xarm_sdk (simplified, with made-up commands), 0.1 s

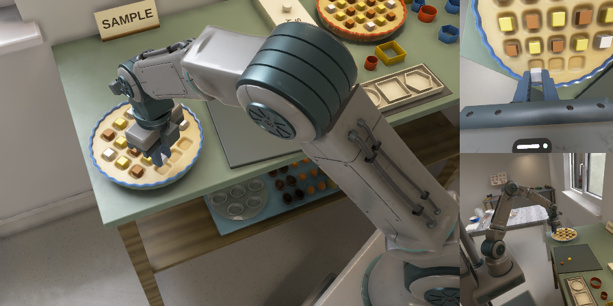R 572 107 70, 0 0 -100, 17 -99 0, 16. Camera 107 407 829, 40 -43 -81, -73 -68 1
arm.set_servo_cartesian([572.1, 106.7, 70.2, -179.9, 0.0, 9.5])
arm.set_gripper_position(127)

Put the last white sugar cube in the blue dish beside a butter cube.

arm.set_servo_cartesian([570.9, 106.2, 63.0, -179.9, 0.0, 9.0])
arm.set_gripper_position(118)
